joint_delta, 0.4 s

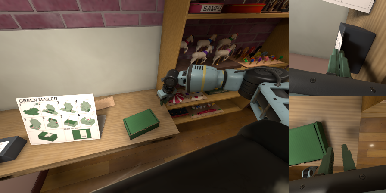R joints 104 50 -105 97 84 -70 40, 511 -284 169, 14 2 -99, 15 -99 0, 19. L joints 59 61 -120 36 -95 -67 123, 478 680 77, 99 -10 -4, -4 0 -100, 0. Torso joints 501. Base. Camera 115 -25 633, 71 -23 -67, -30 -95 0

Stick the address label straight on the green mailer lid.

R500500500499500500499500 L586660498755445542395499 B500500500
